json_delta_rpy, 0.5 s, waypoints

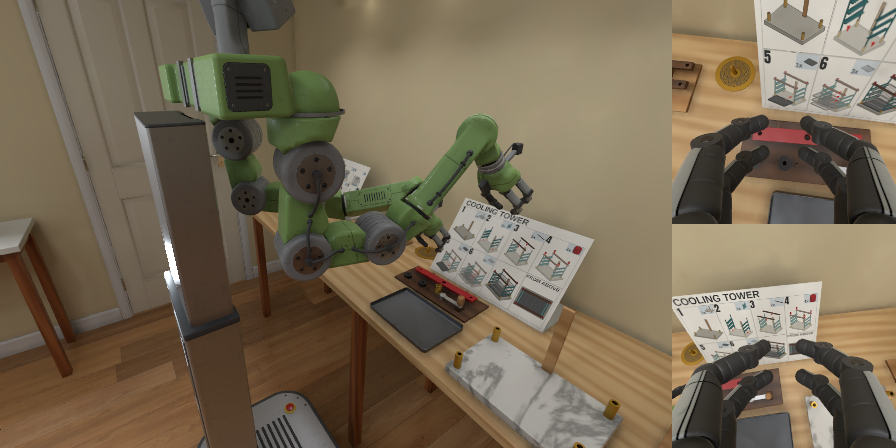R 619 -308 380, 67 -8 -74, -11 -99 1, 25, tips 19 -21 146, 18 20 146, -18 20 147, -18 -20 147. L 623 -86 166, 56 6 -83, 10 -99 -1, 32, tips 18 24 147, 18 -24 146, -18 -23 146, -18 24 147. Base. Camera -195 -711 668, 51 76 -41, 83 -55 1

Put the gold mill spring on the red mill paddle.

{"right": {"position": {"x": 0.3, "y": 0.2, "z": -0.1}, "thumb": {"thumb_x": 0.0, "thumb_y": -0.1, "thumb_z": 0.0}, "index": {"index_x": 0.0, "index_y": -0.5, "index_z": 0.0}, "middle": {"middle_x": 0.0, "middle_y": -0.8, "middle_z": 0.0}, "ring": {"ring_x": 0.0, "ring_y": -0.1, "ring_z": -0.1}}, "left": {"position": {"x": -11.5, "y": -62.3, "z": -73.6}, "rotation": {"roll": -0.6, "pitch": -0.1, "yaw": 3.7}, "grip": 0.26, "thumb": {"thumb_x": 0.0, "thumb_y": 0.8, "thumb_z": 0.0}, "index": {"index_x": 0.0, "index_y": -0.3, "index_z": -0.1}, "middle": {"middle_x": 0.0, "middle_y": -0.3, "middle_z": 0.1}, "ring": {"ring_x": 0.0, "ring_y": -0.4, "ring_z": -0.7}}, "base": {"forward": 0.1, "left": -0.2, "turn_left": 0.0}}
